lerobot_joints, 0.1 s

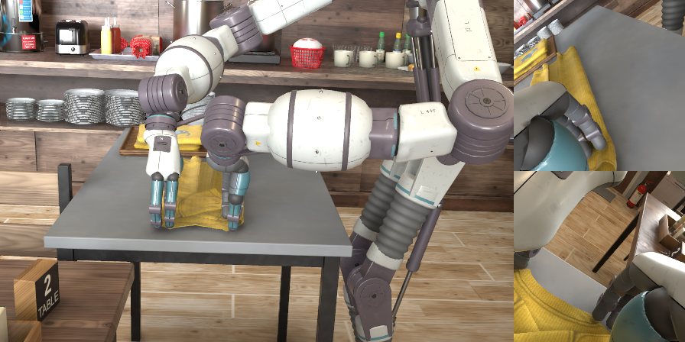R joints 74 -9 -93 60 77 -46 -22, 575 401 23, 0 -7 -100, 2 100 -7, 41, tips 21 28 153, 29 88 155, 6 89 154. L joints 5 51 -2 101 89 -83 -84, 438 406 22, 0 -4 -100, 2 100 -4, 41, tips 21 -27 153, 30 -89 155, 6 -89 155. Torso joints 546. Base. Camera 474 1657 487, -6 -96 -28, -100 5 5
{"right_j1.pos": 74.3, "right_j2.pos": -9.2, "right_j3.pos": -93.2, "right_j4.pos": 60.0, "right_j5.pos": 76.9, "right_j6.pos": -46.4, "right_j7.pos": -21.7, "right_grip.pos": 34, "right_thumb_x.pos": 21.3, "right_thumb_y.pos": 27.5, "right_thumb_z.pos": 153.3, "right_index_x.pos": 29.4, "right_index_y.pos": 88.2, "right_index_z.pos": 154.5, "right_middle_x.pos": 5.5, "right_middle_y.pos": 88.7, "right_middle_z.pos": 154.2, "left_j1.pos": 5.5, "left_j2.pos": 50.6, "left_j3.pos": -2.3, "left_j4.pos": 101.2, "left_j5.pos": 88.6, "left_j6.pos": -83.5, "left_j7.pos": -84.0, "left_grip.pos": 35, "left_thumb_x.pos": 21.2, "left_thumb_y.pos": -27.3, "left_thumb_z.pos": 153.4, "left_index_x.pos": 29.6, "left_index_y.pos": -88.9, "left_index_z.pos": 154.8, "left_middle_x.pos": 5.8, "left_middle_y.pos": -88.8, "left_middle_z.pos": 154.5, "t1.pos": 545.6, "forward.pos": 0.0, "left.pos": 0.0, "turn_left.pos": 0.0}

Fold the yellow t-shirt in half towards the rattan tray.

{"right_j1.pos": 74.4, "right_j2.pos": -9.1, "right_j3.pos": -93.5, "right_j4.pos": 60.1, "right_j5.pos": 76.6, "right_j6.pos": -46.7, "right_j7.pos": -21.4, "right_grip.pos": 27, "right_thumb_x.pos": 21.3, "right_thumb_y.pos": 31.9, "right_thumb_z.pos": 153.3, "right_index_x.pos": 29.4, "right_index_y.pos": 83.4, "right_index_z.pos": 154.5, "right_middle_x.pos": 5.5, "right_middle_y.pos": 84.4, "right_middle_z.pos": 154.2, "left_j1.pos": 5.7, "left_j2.pos": 50.5, "left_j3.pos": -2.6, "left_j4.pos": 101.2, "left_j5.pos": 88.2, "left_j6.pos": -83.4, "left_j7.pos": -83.8, "left_grip.pos": 27, "left_thumb_x.pos": 21.2, "left_thumb_y.pos": -31.6, "left_thumb_z.pos": 153.4, "left_index_x.pos": 29.6, "left_index_y.pos": -83.0, "left_index_z.pos": 154.8, "left_middle_x.pos": 5.8, "left_middle_y.pos": -83.9, "left_middle_z.pos": 154.5, "t1.pos": 545.1, "forward.pos": 0.0, "left.pos": 0.0, "turn_left.pos": 0.0}
